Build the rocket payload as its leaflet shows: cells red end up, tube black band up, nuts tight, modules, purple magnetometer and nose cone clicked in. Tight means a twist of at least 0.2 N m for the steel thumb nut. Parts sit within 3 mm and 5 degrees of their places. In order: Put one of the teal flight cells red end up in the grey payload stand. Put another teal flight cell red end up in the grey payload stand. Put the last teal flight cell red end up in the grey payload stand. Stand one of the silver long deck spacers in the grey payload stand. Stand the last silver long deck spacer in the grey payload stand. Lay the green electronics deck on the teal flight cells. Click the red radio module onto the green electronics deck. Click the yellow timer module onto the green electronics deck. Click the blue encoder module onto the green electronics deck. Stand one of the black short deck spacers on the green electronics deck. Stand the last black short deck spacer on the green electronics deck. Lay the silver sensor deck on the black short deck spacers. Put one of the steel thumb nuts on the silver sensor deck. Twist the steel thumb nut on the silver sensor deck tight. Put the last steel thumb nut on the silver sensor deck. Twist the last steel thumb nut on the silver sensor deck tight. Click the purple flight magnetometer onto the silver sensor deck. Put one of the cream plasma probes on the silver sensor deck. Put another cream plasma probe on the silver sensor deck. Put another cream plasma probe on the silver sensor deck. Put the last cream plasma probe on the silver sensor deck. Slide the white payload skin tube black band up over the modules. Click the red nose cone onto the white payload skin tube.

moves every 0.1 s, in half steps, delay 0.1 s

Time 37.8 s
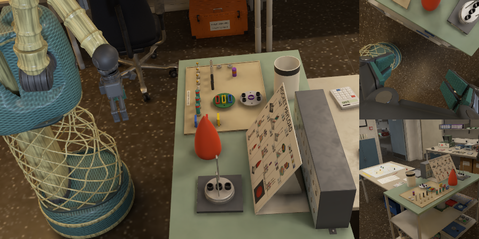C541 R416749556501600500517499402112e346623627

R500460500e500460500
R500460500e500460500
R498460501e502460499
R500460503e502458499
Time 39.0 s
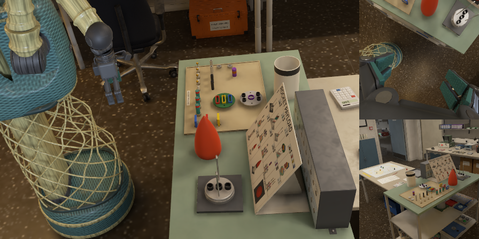C541 R417731556501600500517500402112e347603626

hold
hold
B500500495
B500500486
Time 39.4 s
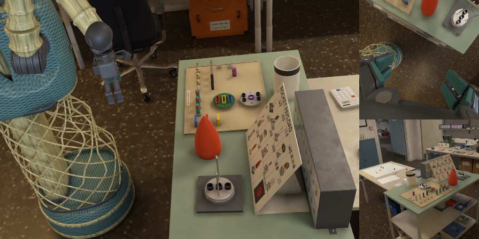C541 R416731556501600500517499401112e346603626

B500500477
B500500468
R497500500 B500500459
R497500500 B500500451
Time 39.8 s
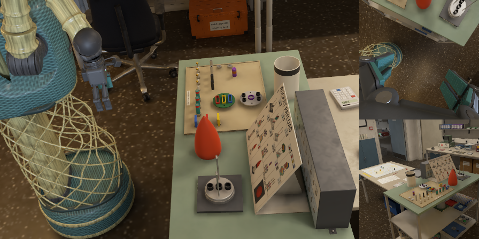C541 R404731545501600500508499400112e341603621

B500500444
R497498500 B500500438
B500500432
B500500427
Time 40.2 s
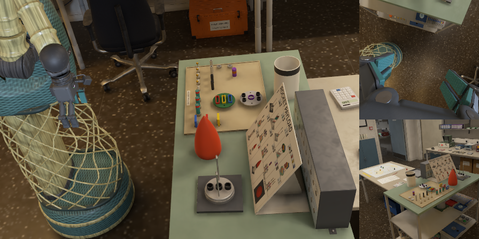C541 R378731526501600500489500401112e330603612

B500500423
B500500420
R498500501 B500500418
B500500418
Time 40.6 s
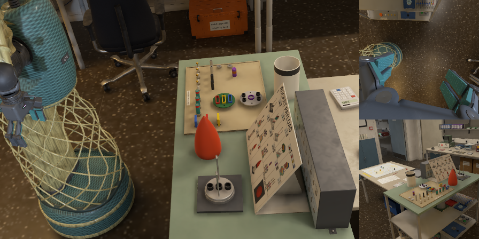C541 R340731509500600499466500406112e314603604

R498498501 B500500418
B500500419
B500500421
B500500425
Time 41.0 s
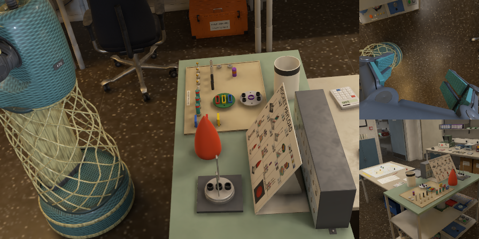C541 R297731503500600499444500417112e295603601

B500500430
R503500500 B500500435
B500500441
B500500448
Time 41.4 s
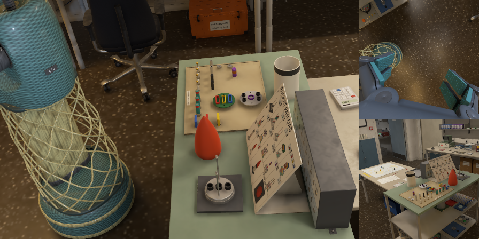C541 R263731504500600499429500429112e280603601

R503498500 B500500456
B500500464
B500500473
R503500500 B500500482
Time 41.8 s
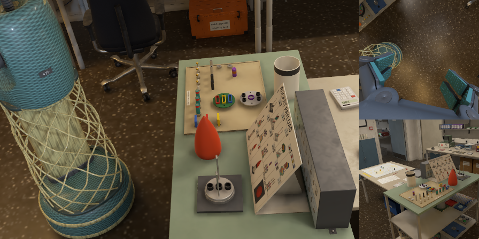C541 R244731509500600499422500438112e272603603

R506500501 B500500491
B503500498
B511500500
B521500500
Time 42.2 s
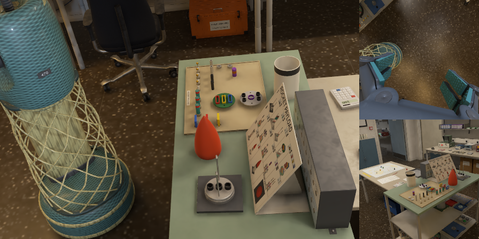C541 R243730508500600499421500439112e272603602

B532500499
B541500499
B549500499
B556500498
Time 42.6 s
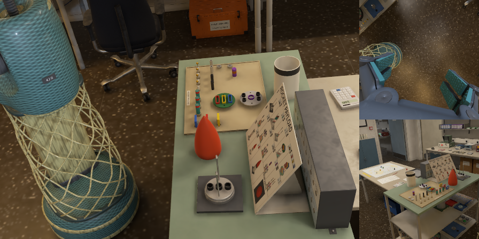C541 R253731495500600499421500439112e282603588

B562500497
B565500497
B567500498
B568500498
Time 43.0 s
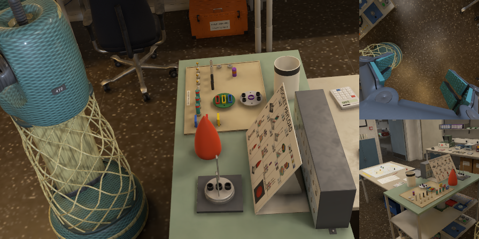C541 R268731473500600499420500440112e298603566

B568500497
B564500497
B559500498
B553500498
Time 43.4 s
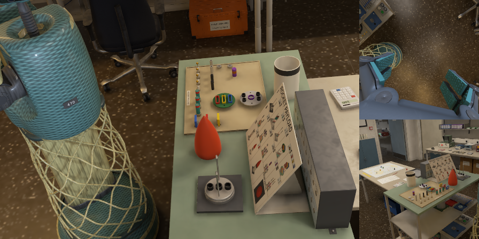C541 R285731448500600499420500440112e314603544

B546500498
B537500499
B527500499
B517500499
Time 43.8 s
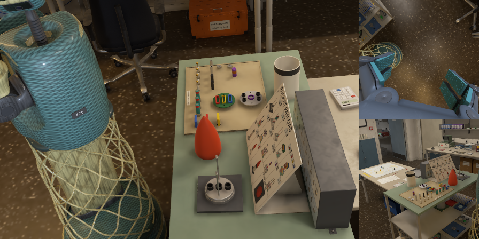C541 R293731437500600500419500441112e324603531

B507500500
B501500505
B499500512
B499500520
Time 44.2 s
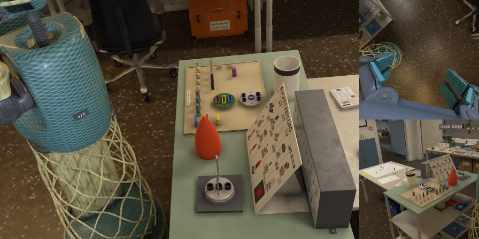C541 R295730436500600499420500440112e326603529

B500500529
R504500499 B500500536
B499500543
B499500549
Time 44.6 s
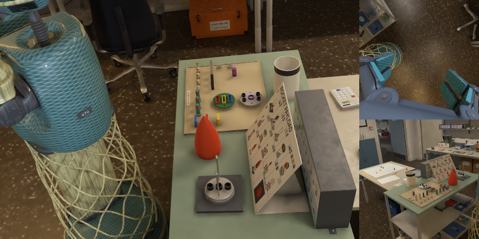C541 R313731431500600499427500432112e333603528

R501498502 B500500556
B500500562
B500500567
B500500571
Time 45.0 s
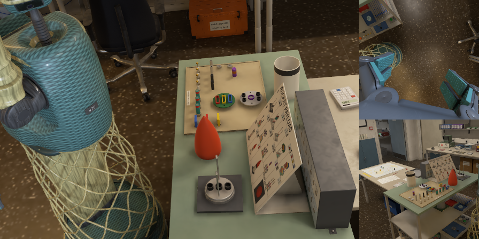C541 R345731428500600499440500420112e347603527

R501498502 B500500575
B500500579
B500500581
B500500583
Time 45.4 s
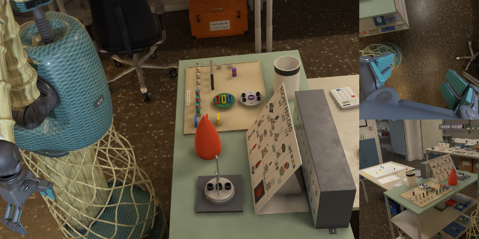C541 R391731434500600499464500407112e365603529

B500500584
B500500584
B500500584
R500500503 B500500582
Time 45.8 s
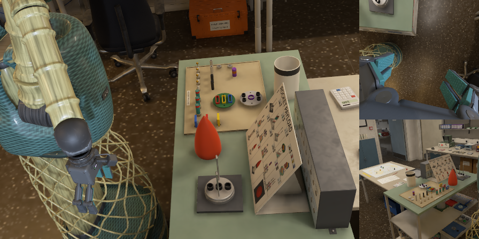C541 R427731448500600500485500401112e383603537

B500500580
B500500577
B500500574
B500500570
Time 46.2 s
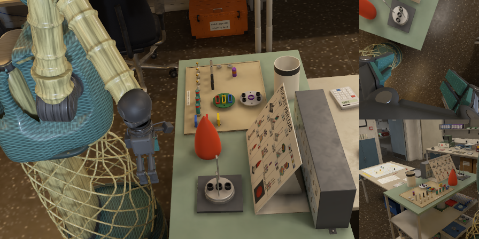C541 R461731472500600500508500400112e397603547

B500500565
B500500559
R499498498 B500500553
B500500547
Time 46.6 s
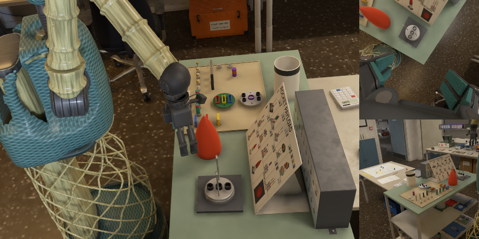C541 R482731495500600500526499404112e406603557

R497500500 B500500540
R497500500 B500500533
B500500525
B500500517
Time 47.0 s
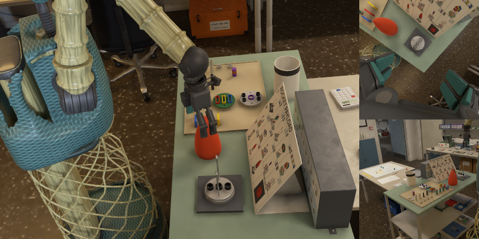C541 R493731509501600500536499407112e411603564

R498500497 B500500509
hold
hold
hold
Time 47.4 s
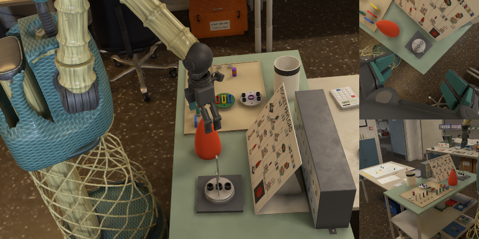C541 R494731511501600500538500407112e411603565

hold
R499490511e500502526
R496482524500502500500e494502543
R492484555500504500500
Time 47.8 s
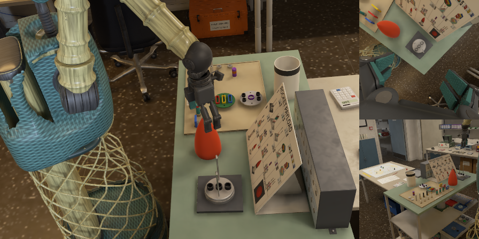C541 R494729513501600500537500407112e411604569

R489492586500506500500
R485504601500508500500
R485514606500508500500e475510581
R486520608500508500500
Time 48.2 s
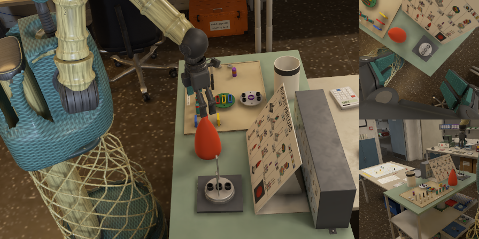C541 R491730533501600499532499405112e405605585

R486522608501508502500
R487518584503508500500e476506534
R494508541e485500504
R499502508e495496491
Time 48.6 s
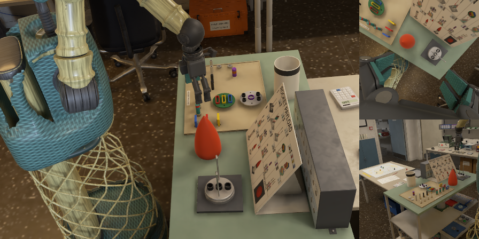C541 R488733550501600499527499404112e400607595

hold
hold
hold
hold
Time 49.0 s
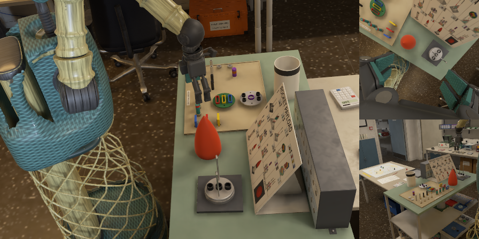C541 R489733550501600500527500404112e400606594

hold
hold
R500504503498500501500
R501508507497502502500e507502499
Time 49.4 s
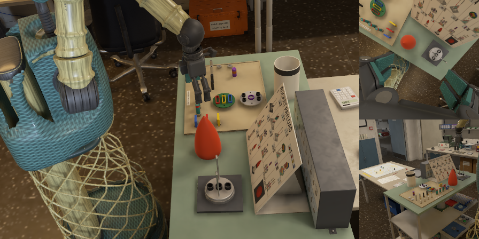C541 R489734550500600500527500404112e401607594

R503514513495502504500e511500494
R504520518495502507500e515500493
R503526523495504507500e521502494
R504532530493506508500e523502494
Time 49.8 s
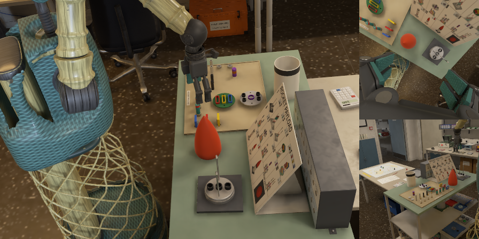C541 R489738554496600496525497403112e404607593

R504536538491506507500e528502490
R505540542491506507500e531504491
R505542545491506505500e534504488
R504546550491506505500e537504486
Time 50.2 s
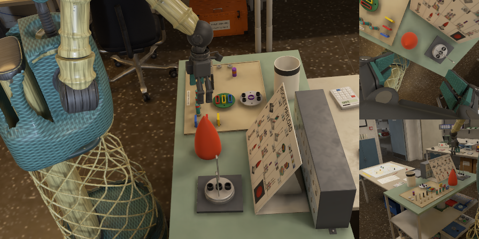C541 R490747563491599489521491403112e411608592

R503546559490504503500e540506486
R504548566490504503500e542508485
R502548570493506501500e543508484
R498548575493506498500e545510482
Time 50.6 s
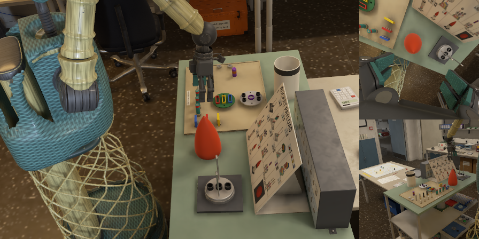C541 R491757577488598482517484403112e420610590

R496546579495506497500e542510479
R493544585498504494500e545512480
R491540589501504494500e544510478
R488538591504506492500e544512478
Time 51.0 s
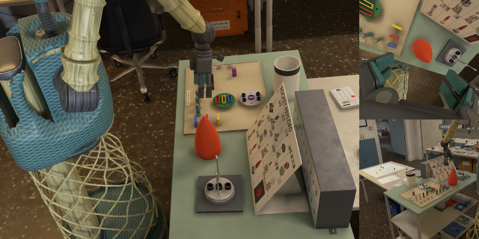C541 R490767595490597479513480403112e429612587

R485534591505506491500e543512476
R482528593508506491500e541512478
R479522593509506493500e538514477
R477518590511506494500e537514479
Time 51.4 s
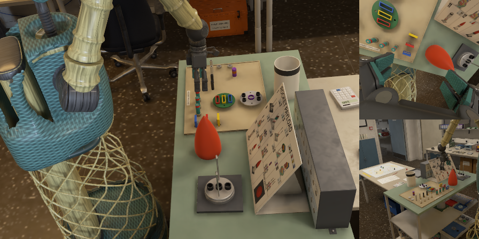C541 R485774617496599484506484401112e438615585

R476512583513506494500e534512478
R477508577513506494500e531510478
R476504573512506496500e529512479
R477500564513506497500e526510482
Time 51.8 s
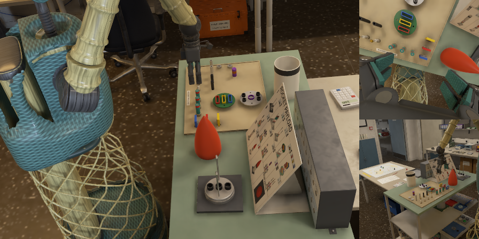C541 R481775632499600491502491400112e444618582

R479500555512506498500e523508484
R482498545510504500500e520508487
R487498536509504498500e513506487
R491496525507504499500e510504490
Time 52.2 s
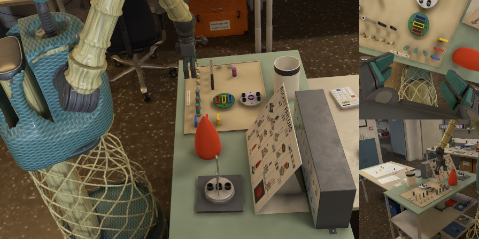C541 R477775642500600498498498400112e447620580

R493498513e508504494
Re505502496
hold
R500500500
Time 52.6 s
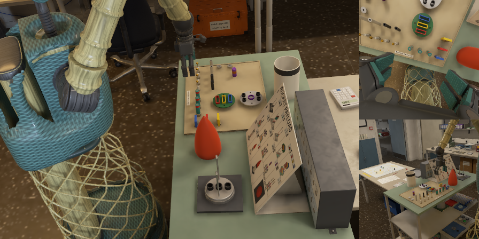C541 R476775644500600500497500400112e448620579

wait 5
R503506495500500500460
R509518485500500500460
R516542475500500500460
R519564469502500499460
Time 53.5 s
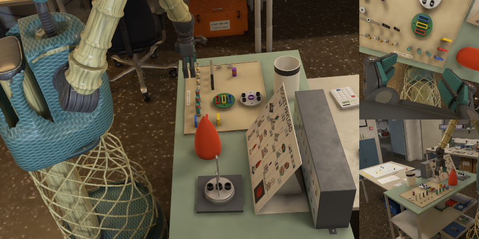C541 R478778642500600500497500400078e451622580

R524582466502502499461
R524590463e549544540
R520582464e545544538
R515570470e535538538
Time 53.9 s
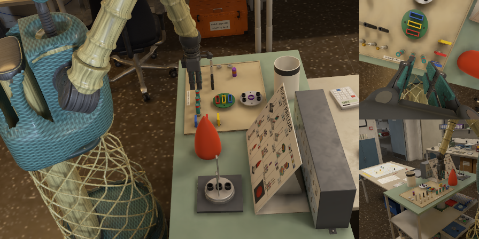C541 R483796635500600501496500400031e461631588

R509550483e522530531
R504530492499502498500e511520524
R503516498e505510516
R502510499e502506512
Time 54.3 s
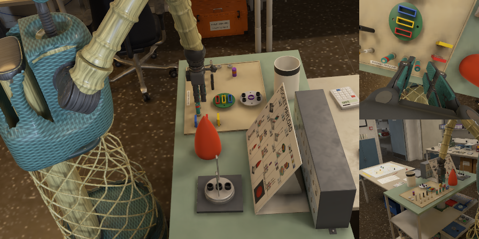C541 R485806631500600500495500400031e465636592

Re501504507
hold
hold
hold
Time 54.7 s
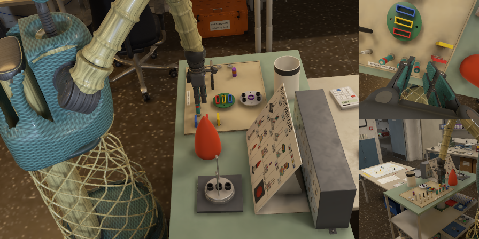C541 R485806631500600500495500400031e465636593

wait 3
R487508500
R476518501
R476530501
R481540502
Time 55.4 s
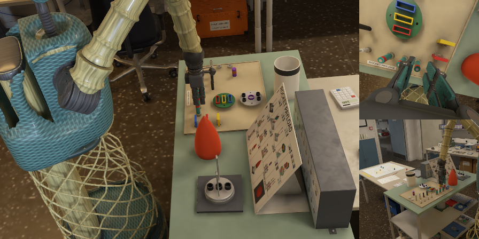C541 R482809631500600500496500400031e464638599

R491538502
R497528500
R500516500
R498508501
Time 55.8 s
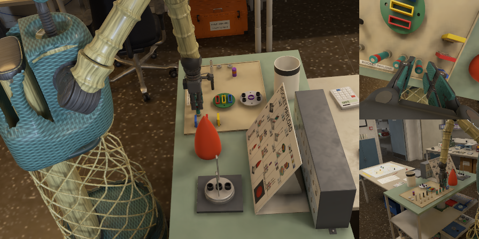C541 R480816631500600500496500400031e466642605

hold
R500502500
hold
hold
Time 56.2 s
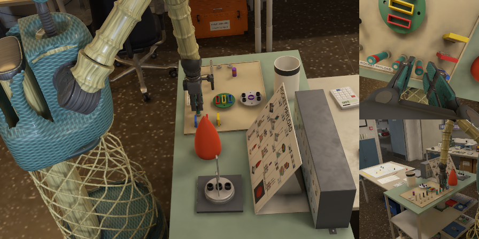C541 R480817631500600500495500400031e466643606

R500498500500500500470
hold
hold
hold
